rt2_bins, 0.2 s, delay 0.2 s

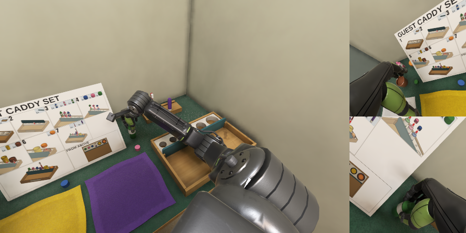R 556 -351 66, 2 0 -100, 98 -20 2, 25, tips 15 26 124, 21 65 125, 4 67 125, -12 61 121, -28 63 109. L 557 90 238, 0 0 -100, -100 0 0, 96, tips 15 12 123, 21 -106 124, 4 -106 125, -13 -107 122, -28 -104 102. Base. Head -52 40. Camera 76 -69 572, 47 -60 -65, -79 -62 0

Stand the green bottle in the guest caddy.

0 127 128 147 128 128 128 229 128 128 128 128 128 128 128 128 128 128 128 128 128 128 128 128 128 128 128 128 128 0 128 128 128 128 128 128 128 128 128 128 128 128 128 128 128 128 128 128 128 128
